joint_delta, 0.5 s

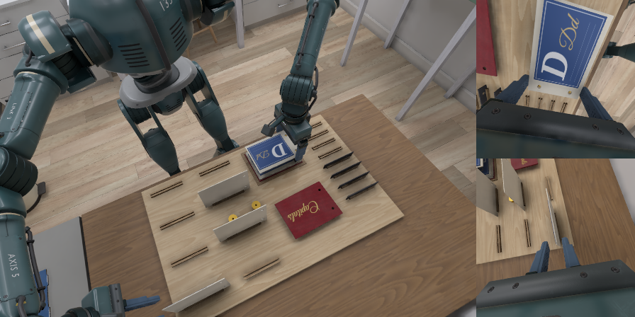R joints 87 38 -86 36 -59 82 -85, 638 -317 134, 15 55 -82, 98 -18 6, 26. L joints 110 35 -126 99 103 -64 136, 471 179 67, 1 0 -100, -98 19 -1, 99. Torso joints 387. Base. Camera 750 -141 700, -45 23 -86, 58 81 -8

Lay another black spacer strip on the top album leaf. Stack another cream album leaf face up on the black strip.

R500500500501500499500500 L458499510487472509505494 B500500500
